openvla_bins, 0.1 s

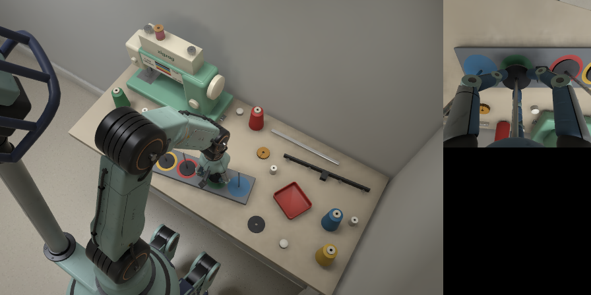R -19 84 1274, 3 46 89, -62 -69 38, 39, tips 0 -27 146, 24 13 146, -24 14 146. Base. Camera 1230, -3 -46 -89

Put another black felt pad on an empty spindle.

128 128 129 128 128 128 43 128 128 128 128 128 128 128 128 128 128 128 128
